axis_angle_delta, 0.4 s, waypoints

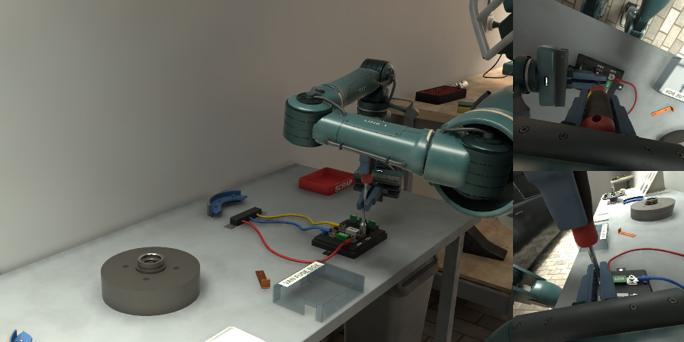R 377 -8 104, -14 95 -29, 99 15 0, 7. L 376 -10 196, 1 0 -100, -11 99 0, 34. Base. Camera -286 1294 652, 57 -76 -31, -80 -60 2

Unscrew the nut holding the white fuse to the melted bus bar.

right position: 0.0 0.0 0.0; rotation: -0.91 0.14 -0.39 0.8; gripper: 0.7
left position: 0.0 -0.1 0.1; rotation: 0.00 0.00 1.00 52.7; gripper: 0.1
base: 0.0 -0.1 0.0
